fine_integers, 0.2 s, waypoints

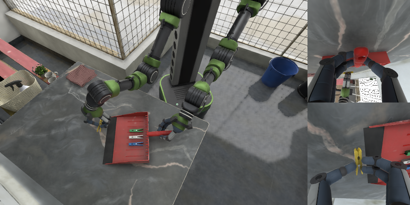R 496 -706 39, 22 2 -98, 23 97 7, 10, tips 0 -13 128, 12 14 130, -12 13 130. L 607 -417 50, 0 -66 -75, 97 -19 17, 17, tips 0 17 145, 12 -18 146, -12 -16 146. Camera 874 -507 767, -52 11 -84, 22 98 -1
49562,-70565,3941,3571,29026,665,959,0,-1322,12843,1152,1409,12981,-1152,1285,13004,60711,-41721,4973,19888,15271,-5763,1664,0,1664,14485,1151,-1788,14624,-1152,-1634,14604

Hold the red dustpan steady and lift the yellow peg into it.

53788,-65694,3544,1149,29197,1031,0,0,-987,12701,1151,935,12716,-1151,978,12825,60698,-41718,5010,19889,15262,-5759,172,0,271,13898,1152,-508,14141,-1151,-449,14137
